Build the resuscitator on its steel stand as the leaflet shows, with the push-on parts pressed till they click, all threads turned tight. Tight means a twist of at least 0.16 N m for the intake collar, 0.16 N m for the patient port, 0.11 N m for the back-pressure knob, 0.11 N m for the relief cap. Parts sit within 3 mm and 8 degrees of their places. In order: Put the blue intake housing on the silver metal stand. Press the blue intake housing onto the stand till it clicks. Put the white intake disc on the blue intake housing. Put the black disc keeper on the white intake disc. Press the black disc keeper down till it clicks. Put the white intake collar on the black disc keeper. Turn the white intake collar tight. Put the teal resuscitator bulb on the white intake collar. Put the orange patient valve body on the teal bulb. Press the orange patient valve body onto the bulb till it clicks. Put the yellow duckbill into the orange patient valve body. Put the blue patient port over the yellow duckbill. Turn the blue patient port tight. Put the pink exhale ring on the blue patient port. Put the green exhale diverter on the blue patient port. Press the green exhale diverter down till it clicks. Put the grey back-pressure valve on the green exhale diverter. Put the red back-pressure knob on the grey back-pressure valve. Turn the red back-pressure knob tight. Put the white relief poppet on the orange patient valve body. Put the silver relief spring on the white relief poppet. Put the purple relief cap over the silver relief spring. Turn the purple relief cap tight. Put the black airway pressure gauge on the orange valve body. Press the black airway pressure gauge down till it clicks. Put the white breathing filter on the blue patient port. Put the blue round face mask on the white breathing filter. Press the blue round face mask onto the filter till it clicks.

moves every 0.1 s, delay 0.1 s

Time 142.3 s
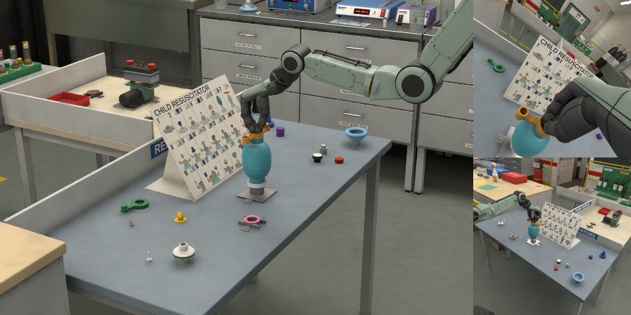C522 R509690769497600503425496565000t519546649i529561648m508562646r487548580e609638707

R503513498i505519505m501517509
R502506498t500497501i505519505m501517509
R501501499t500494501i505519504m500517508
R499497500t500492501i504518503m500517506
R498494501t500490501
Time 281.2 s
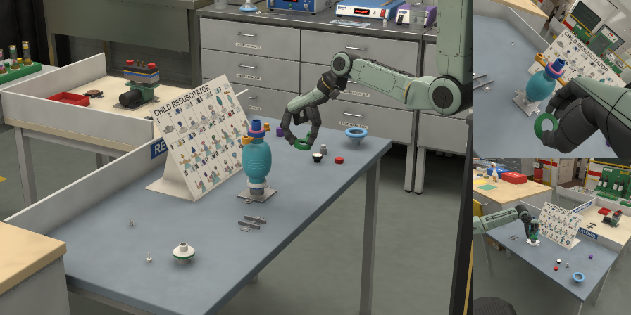C522 R542699771500600500407500537033t517529648i531581650m508581649r487552568e632644703

R491483499500521500500
R491483499500522500500
R490483499500522500500
R489482499500523500500
R487481499500525500500
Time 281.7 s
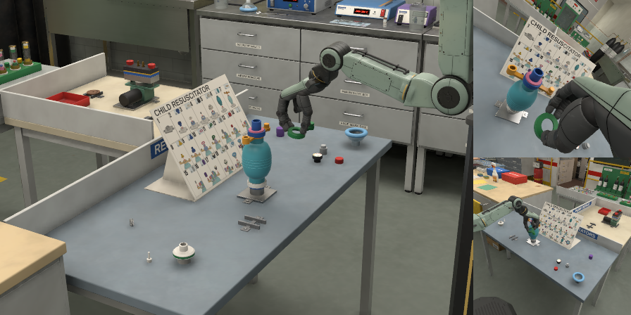C522 R538690771500600500430500572033t517529648i531581650m508581649r487552568e633645705

R484480499500527500500
R481478498500529500500
R478477498499531499500
R475477498499532499500
R470480497500532499500
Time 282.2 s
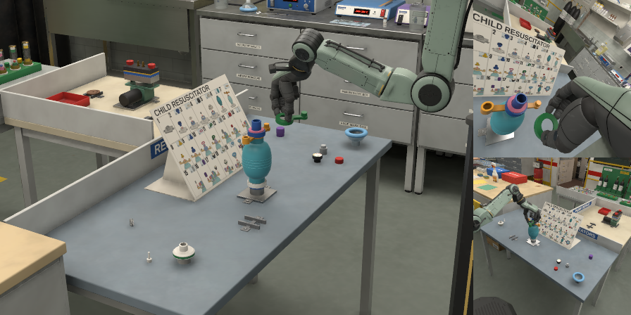C522 R529678770499600500477500597033t517529648i531581650m508581649r487552568e618644712

R466483497499531499500
R467493497499527500500
R471507497500521500500
R481516498500514499500
R492518499
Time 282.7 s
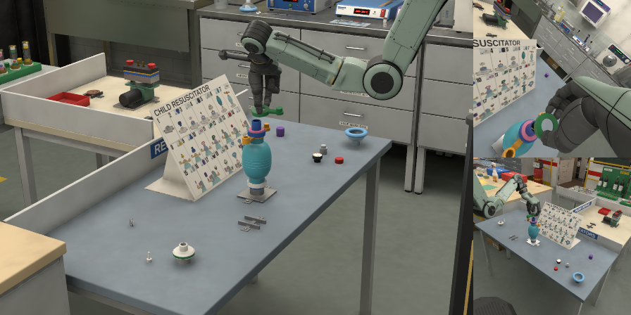C522 R512673769500600501530499595033t517529648i531581650m508581649r487552568e588637718

R500514500
hold
hold
hold
R500500500499500501500
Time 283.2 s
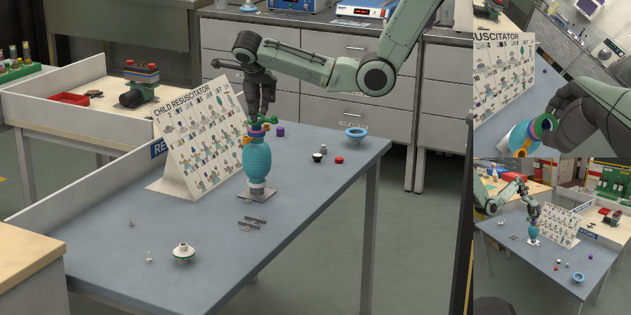C522 R510679768500600500535499594033t517529648i531581650m508581649r487552568e586636719

R501501503494500505500
R503502506489500508500
R504502508487500509500
R503502507488500510500
R502501504492500507500
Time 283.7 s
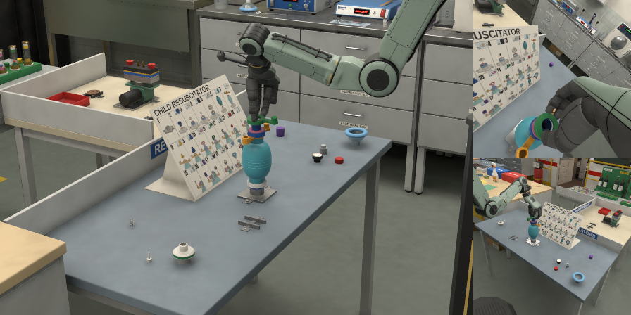C522 R510679770490599487534516593033t517529648i531581650m508581649r487552568e589637721

R501500501496500503500
R500500500
hold
R501500500500500500500
hold
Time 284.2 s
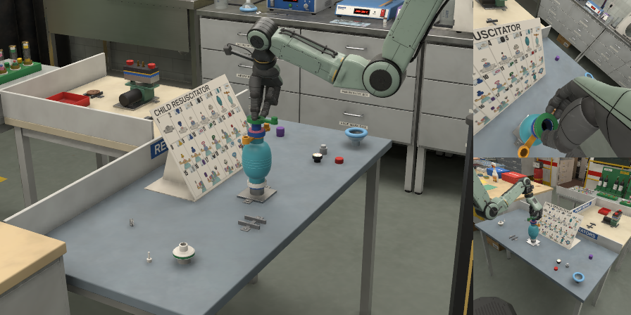C522 R511680770484596479533526591033t517529648i531581650m508581649r487552568e592638723

hold
R500500500501502498500
R500500500502504497500
R499501500
R500503500501501499500
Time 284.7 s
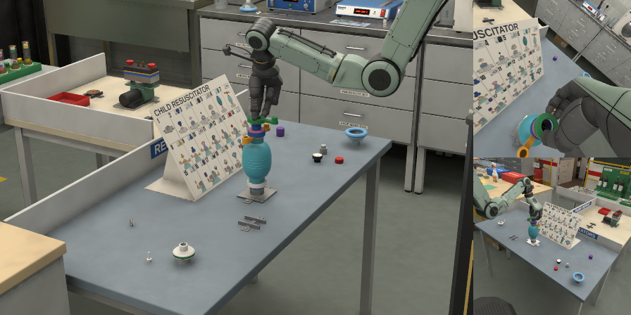C522 R511680771485597481536524590033t517529648i531581650m508581649r487552568e591637723

R500504500
R501504500
R500504500
R500503500
R500502500
